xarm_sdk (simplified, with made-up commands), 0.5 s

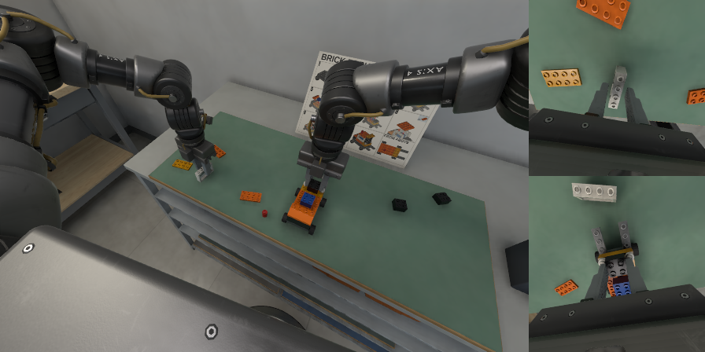R 502 8 104, -1 0 -100, -14 -99 0, 30. L 479 360 57, 0 0 -100, -25 -97 0, 29. Base. Head 19 52. Camera 118 25 585, 59 20 -78, 33 -94 0
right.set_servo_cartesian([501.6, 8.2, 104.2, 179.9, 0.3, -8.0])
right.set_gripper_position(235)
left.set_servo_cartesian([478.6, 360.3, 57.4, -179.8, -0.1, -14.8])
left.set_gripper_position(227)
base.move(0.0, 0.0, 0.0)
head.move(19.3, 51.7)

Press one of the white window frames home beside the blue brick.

right.set_servo_cartesian([503.0, 7.8, 105.5, 179.8, 0.3, -8.0])
right.set_gripper_position(1)
left.set_servo_cartesian([480.3, 360.5, 56.6, -179.9, 0.0, -14.8])
